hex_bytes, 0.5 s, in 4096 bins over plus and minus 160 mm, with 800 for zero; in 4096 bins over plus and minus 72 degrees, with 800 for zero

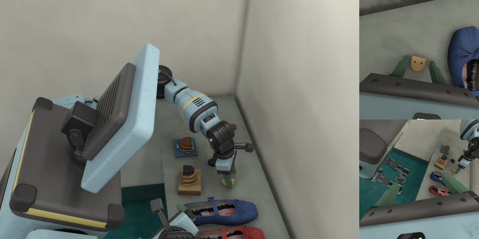R -46 740 457, -25 66 71, 76 -32 57, 110. L 183 983 802, 25 96 -8, -30 0 -95, 53. Base. Camera 1800, 0 66 75, 100 0 0

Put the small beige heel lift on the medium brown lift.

8008008008008008000007C08038DC8037FF7F58D6800800800
